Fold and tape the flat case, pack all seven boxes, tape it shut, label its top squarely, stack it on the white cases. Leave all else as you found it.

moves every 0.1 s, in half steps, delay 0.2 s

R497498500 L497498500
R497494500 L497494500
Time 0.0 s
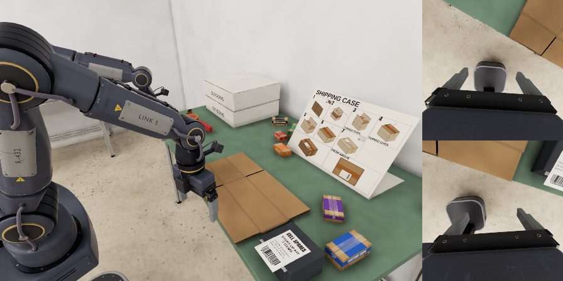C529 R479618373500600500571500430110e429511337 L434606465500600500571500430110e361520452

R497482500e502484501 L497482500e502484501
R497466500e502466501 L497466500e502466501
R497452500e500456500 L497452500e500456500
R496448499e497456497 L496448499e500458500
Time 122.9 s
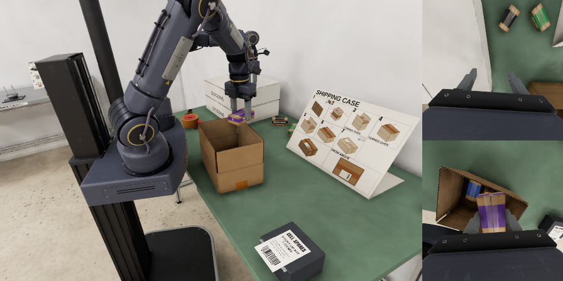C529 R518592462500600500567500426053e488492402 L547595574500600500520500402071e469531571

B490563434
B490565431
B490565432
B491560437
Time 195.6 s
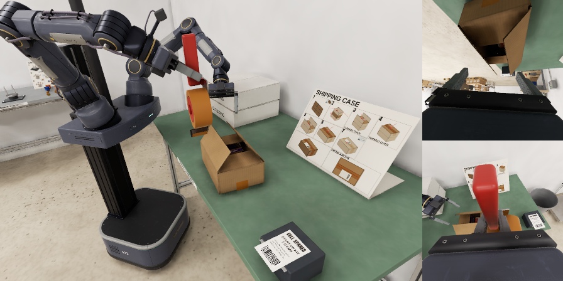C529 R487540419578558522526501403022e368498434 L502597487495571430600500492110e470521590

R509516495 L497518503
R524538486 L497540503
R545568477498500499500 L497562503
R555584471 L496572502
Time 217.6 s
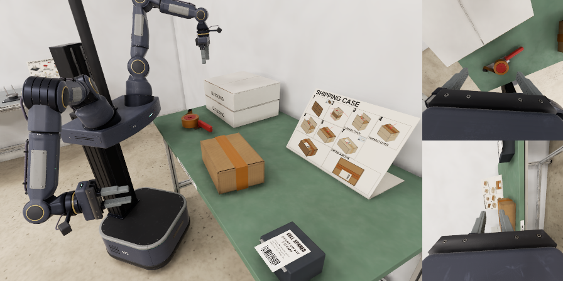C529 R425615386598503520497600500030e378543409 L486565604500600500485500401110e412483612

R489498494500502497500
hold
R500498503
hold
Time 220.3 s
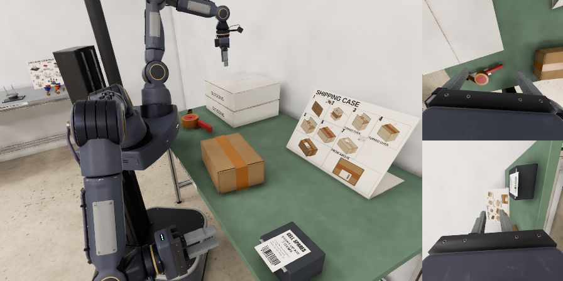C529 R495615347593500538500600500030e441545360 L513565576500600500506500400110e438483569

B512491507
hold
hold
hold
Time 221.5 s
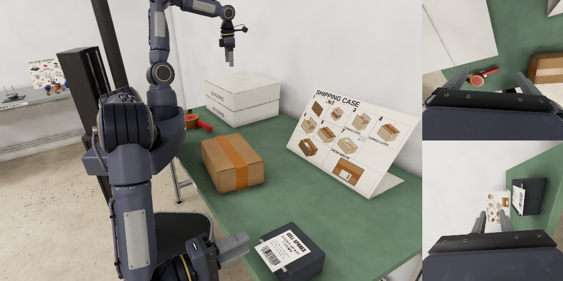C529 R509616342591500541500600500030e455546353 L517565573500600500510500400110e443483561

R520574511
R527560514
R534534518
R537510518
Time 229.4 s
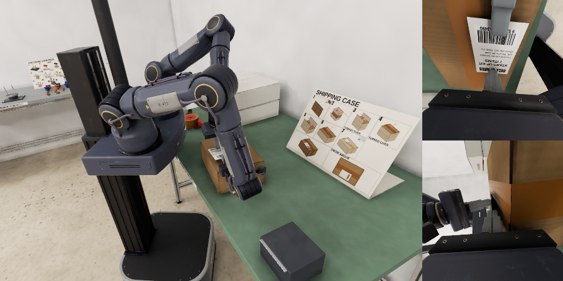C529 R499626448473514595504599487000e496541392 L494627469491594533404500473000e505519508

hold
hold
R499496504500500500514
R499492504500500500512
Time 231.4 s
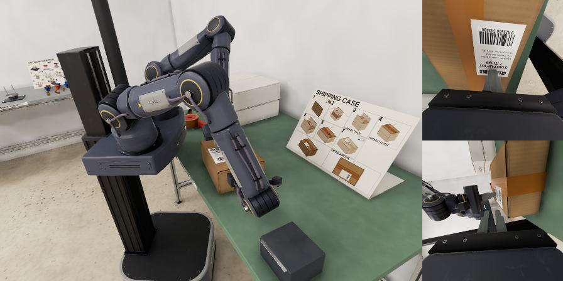C529 R506617420476517596498598482012e491537384 L494627467491594533404500473000e505521507

R478498391470536543540e470480473 L506512474
R478498391473538542500e472484474 L502514491
R480496393476540542500e475490474
R480496393478542542500e475494474 L499506502
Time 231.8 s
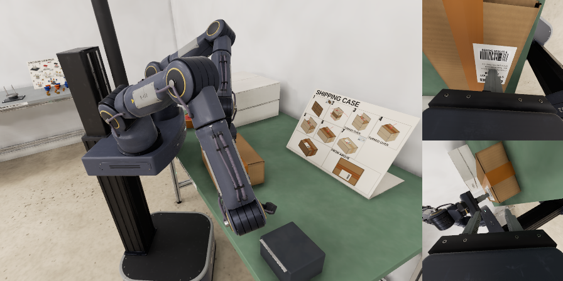C529 R501616396494533594460586467066e484531378 L496628460491594533404500473000e505524501

R481498391480544540500e475500474
R480498390482546540500
R480496390485548540500
R480496393488548537500
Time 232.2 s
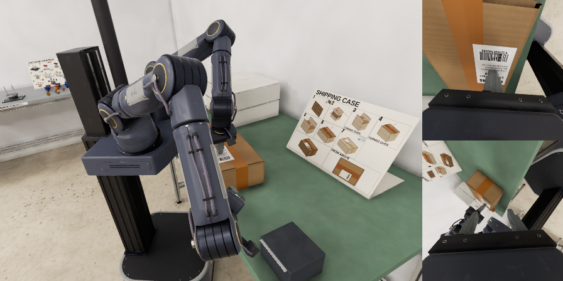C529 R497616375509546589430566473066e479530374 L496628460491594533404500473000e505524501

R483496414490540528500
R488496436493530521500 L500504500
R494498466497518510500 L503494487
L509484471
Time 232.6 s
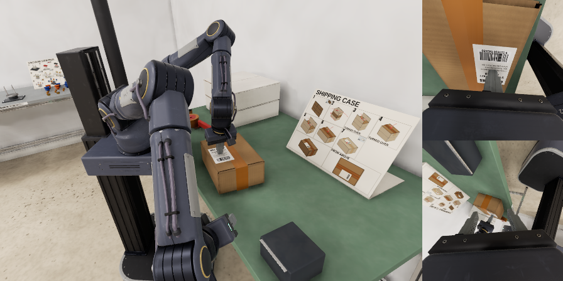C529 R493615353524556579411545495066e473532368 L496628460491594533404500473000e505524501

L511488462
L509502461
L505512475
L501514493
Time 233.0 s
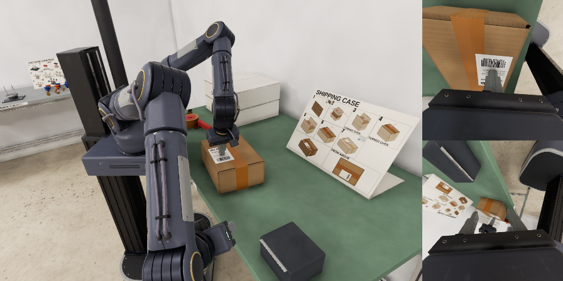C529 R493615351526558578409542499066e472533366 L498627453491594533404500473000e504525498

L499508502
L499506502
R499498502
hold
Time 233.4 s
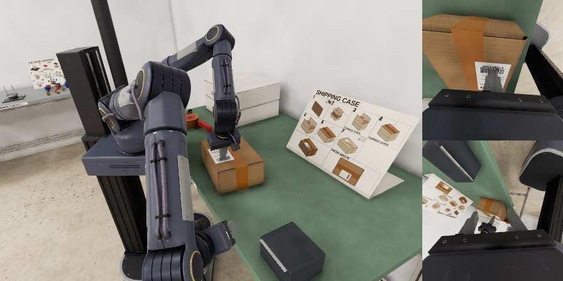C529 R493615351526558578409542499066e472532367 L499628450491594533404500473000e504527495

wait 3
L499504502
L499492502
L499476502
L497448503e496476517
L497432503
L499452504
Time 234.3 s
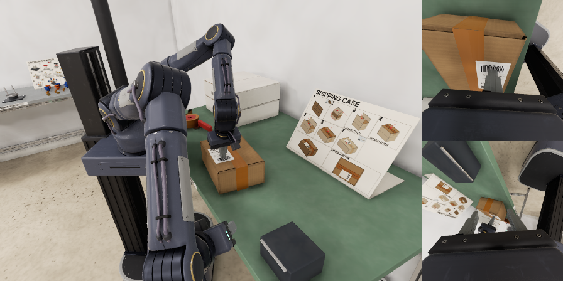C529 R493615351526557578409542499066e472533366 L499626450491594533404500473000e504526496

hold
L499498502
hold
L499498502498498499500
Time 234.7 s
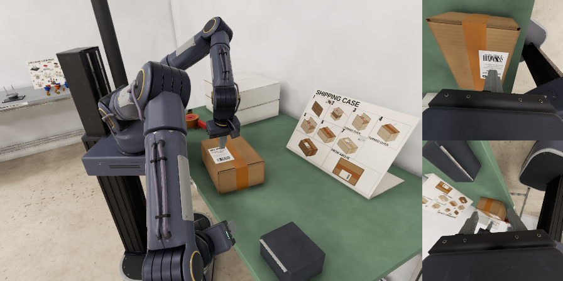C529 R493615351526558578409542499066e472532367 L499617451491594533404500473000e503521499

L505498497494486492500
L516494487486470483540
R497498500 L526488478476450475540
L531482471467434470540
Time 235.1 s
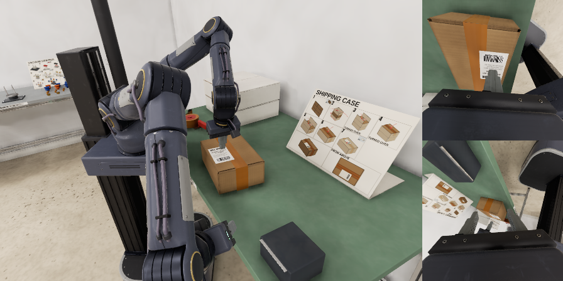C529 R493615351526557578409542499066e472532367 L499617450492595531405502469000e502520499

L534480468462428474540
L531478469461428478540e483462530
L527476470457426486540
L523476469455424491530
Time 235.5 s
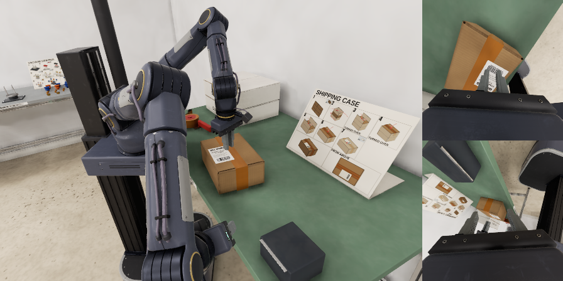C529 R493615351526557578409542499066e472533366 L506614444502600507429507430022e499512505

L517478473454424499500
L509480474454426506500
L502486476453428516500
L495492478452430523500
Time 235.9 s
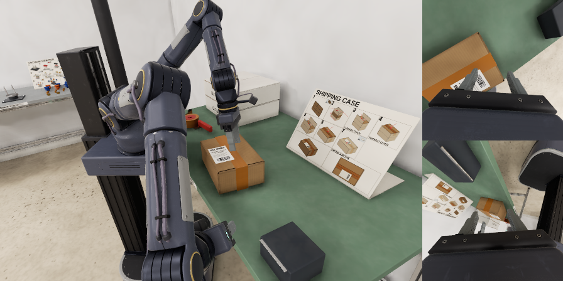C529 R493615351526557578409542499066e472533366 L511609437512597480477483404067e494504510

L486500483455432530500
L477504484457434537500
L469510487459436544500
L465516492461440548500
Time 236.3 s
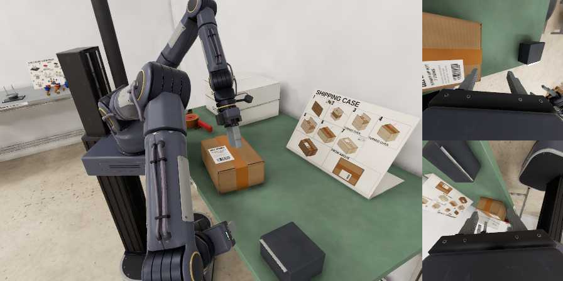C529 R493615351526558578409542499066e472533366 L511608432514588455531453417067e489499511

L460520498464444553500
L453520500466446560500
L451520503469448563500e556552536
L451518506472450562500e555558537
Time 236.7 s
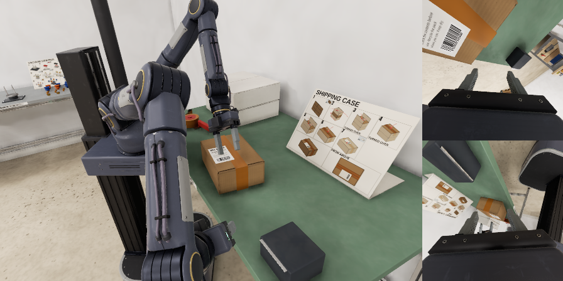C529 R493615351526557578409542499066e472533366 L504611430509577437578455457067e492502512

R497498503 L458512507478460552500
L470506509485472540500
L483502504491488521500
L493500502
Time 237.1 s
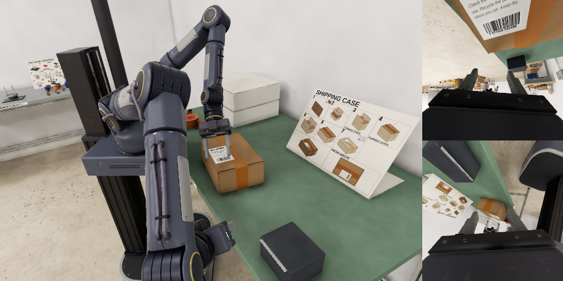C529 R493615351526557578409542499066e472533366 L494615431503566425599491495066e503513520

L499498502500500500500
hold
hold
hold
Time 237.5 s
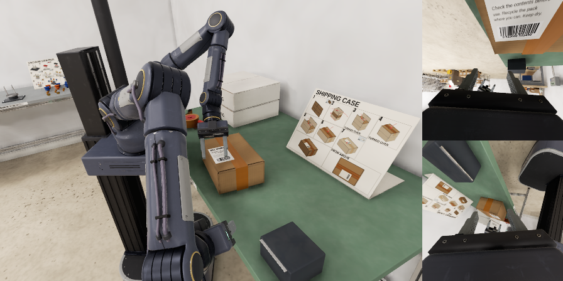C529 R493615351526557578409542499066e472533366 L492615431501564423600500502066e506516523

hold
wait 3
B500503502
B498513510
B496527520
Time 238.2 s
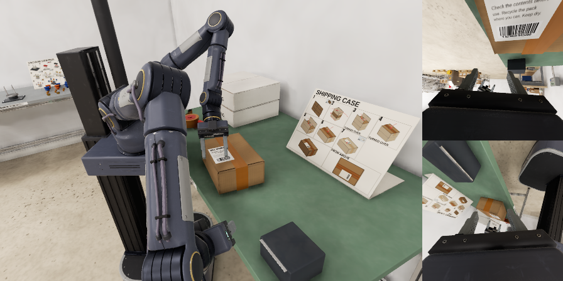C529 R493615351526557578409542499066e472533366 L492615431501564423600500501066e506516523

B494541529
B493550536
R497498503 B492557542
L497500500 B491560544
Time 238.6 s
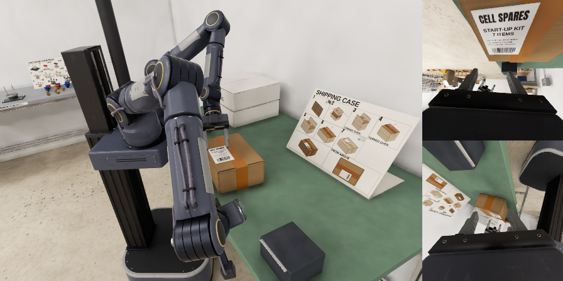C529 R501615370521558579410542493066e477532380 L495615450506564423600500508066e504516539

B491559543
B491553539
B493547535
B495536527
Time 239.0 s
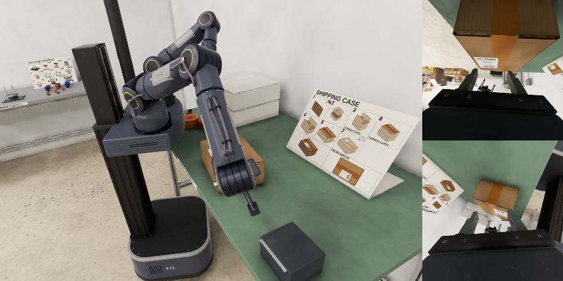C529 R513615407511558581411542481066e488532414 L497615486516563424598500521066e494516574

B497521516
hold
hold
hold
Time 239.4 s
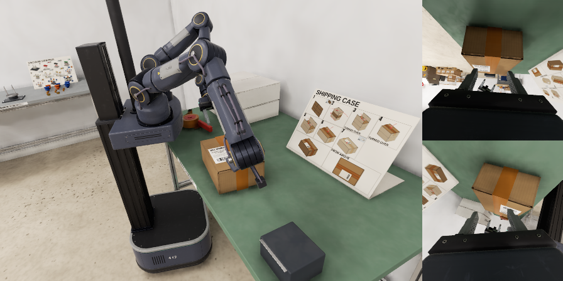C529 R517615428505558581413542475066e492533436 L496615505521563426596500527066e486516596

hold
hold
R497530510 L496532502
R497562513500498500500 L495564496500498500500
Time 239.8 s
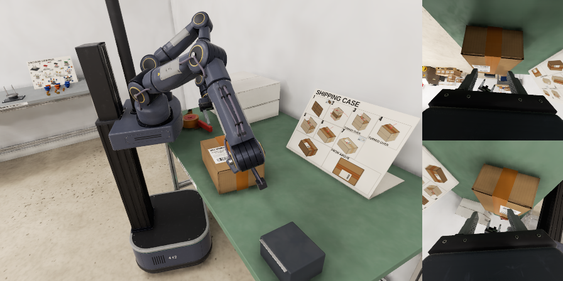C529 R517615426505557582413542476066e493533436 L496615504521564426596500527066e486516596

R497576513500498500500 L498576493
R497566513 L499566492
R494562513 L498564493e526562478
R494558513 L499558492e522556479
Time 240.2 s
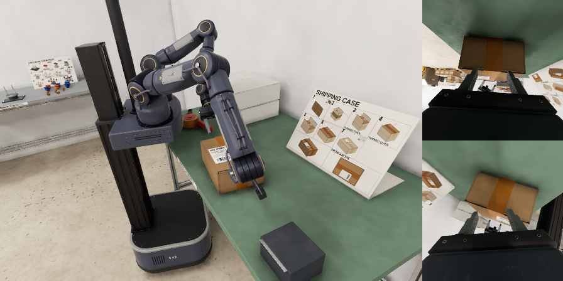C529 R517628429504557582413542475066e494539435 L496628502522564426596500528066e491526592

R494540513 L502540488e514540480
R494516516 L504516485e507518482
R493502518 L501502486e501506483
R493498518 L500498487e500502484
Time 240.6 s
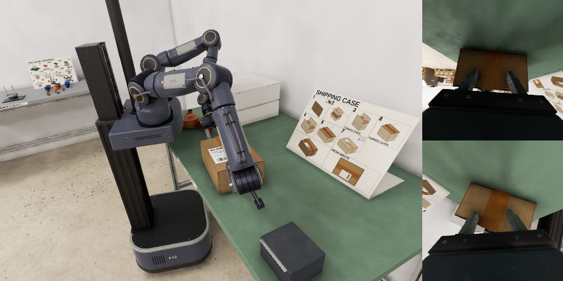C529 R516639432504557582413543475066e496547434 L497639499522564426596500528066e496538587

R493498518 L502498488e500502487
Le502504491
hold
hold
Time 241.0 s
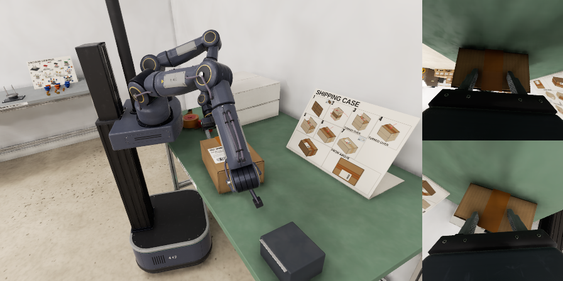C529 R516639432506559581413543475066e496546435 L497639499521564426596500528066e496538586

R493498518
R492494519 L503494487
R492484519 L503482487
R493470521 L503468487e492476491
R495450525 L505446491e486460501
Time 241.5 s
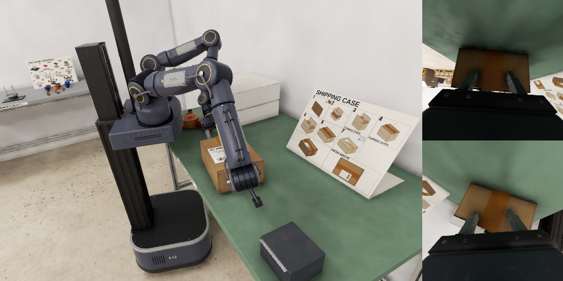C529 R516638432506559580413542475066e496545435 L496639499521565427596500528066e496537586

R497436532 L506432499e480450517
R502428554504496501500e504440539 L510424519e474446541
R506426575e505432551 L514424540495498496500e466448566
R508426587 L515422554e461452582
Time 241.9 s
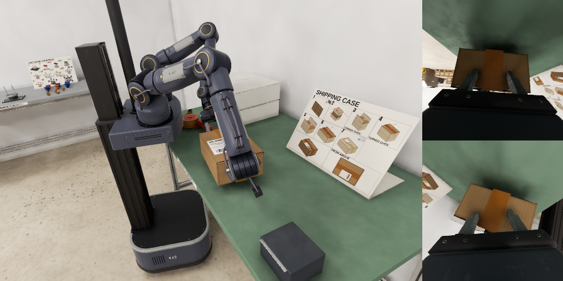C529 R516628434505560580413542475066e495537437 L496629501520565427596501528066e493529589

R507430592506494499500 L515426557495498496500
R509430593 L516426560495496496500
R509430596 L514428561
R508430597506494502500 L514428561
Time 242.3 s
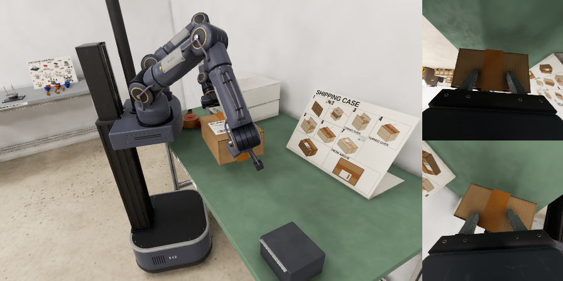C529 R519614448505560580413542474066e495522447 L499614515521565427596501529066e484517606

R508430597 L514428561495496496500
R509430596e471444551 L514428561
R506432596506494499500e468448549 L514430561
R508434600e465452546 L516434565495498496500
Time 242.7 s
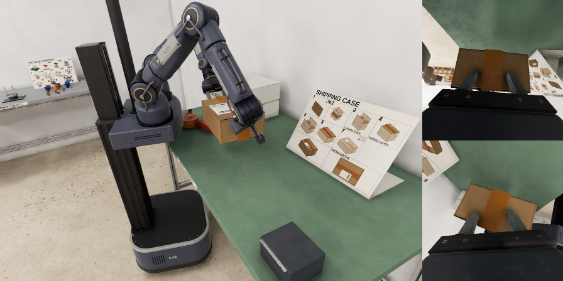C529 R522600464503560580413542472066e489508457 L501600531522565428595501530066e469513628

R507438602 L515436567495496496500
R508444603506494502500 L515444570e428526559
R509448606 L515450572e432528550
R509456611504494501500 L516458575495496496500e436528543
